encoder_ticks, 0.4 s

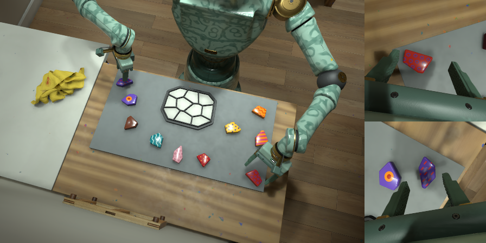R joints 71 75 -66 139 -154 119 69, 389 -335 107, 20 -19 -96, -74 -67 -3, 58. L joints 67 49 -51 85 -132 80 -25, 645 300 98, 45 -29 -84, -49 -87 4, 86. Torso joints 263. Base. Camera 849 97 1097, -30 -12 -95, -28 96 -3
2859,2901,1296,3628,291,3401,2833,58,2815,2604,1473,3012,546,2961,1759,86,263,0,0,2048

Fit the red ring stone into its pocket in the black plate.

2832,2892,1276,3615,254,3389,2857,58,2814,2603,1459,2996,519,2955,1766,86,263,0,0,2048
